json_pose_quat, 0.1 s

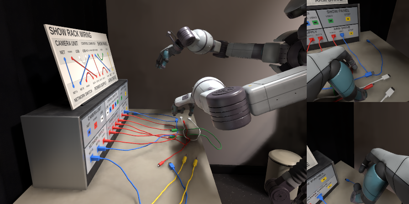R 777 -339 1134, 45 17 -88, 35 -94 0, 21, tips 24 29 134, 25 87 135, 9 54 93. L 630 -248 874, -2 -46 -89, -100 2 1, 47, tips 23 -12 153, 21 -105 154, 9 -54 93. Base. Camera 697 961 1275, 8 -96 -26, -100 -8 -1
{"right": {"position": [0.777, -0.339, 1.134], "rotation": [0.043, -0.953, -0.174, -0.246], "gripper": 0.021, "thumb": [0.024, 0.029, 0.134], "index": [0.025, 0.087, 0.135], "middle": [0.009, 0.054, 0.093]}, "left": {"position": [0.630, -0.248, 0.874], "rotation": [0.173, 0.679, -0.694, 0.164], "gripper": 0.047, "thumb": [0.023, -0.012, 0.153], "index": [0.021, -0.105, 0.154], "middle": [0.009, -0.054, 0.093]}, "base": [0.000, 0.000, 0.000]}

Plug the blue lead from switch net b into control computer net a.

{"right": {"position": [0.778, -0.348, 1.133], "gripper": 0.022, "index": [0.025, 0.088, 0.135]}, "left": {"position": [0.659, -0.255, 0.866], "rotation": [0.173, 0.679, -0.693, 0.170], "thumb": [0.021, -0.012, 0.153], "index": [0.022, -0.104, 0.154], "middle": [0.009, -0.054, 0.092]}}
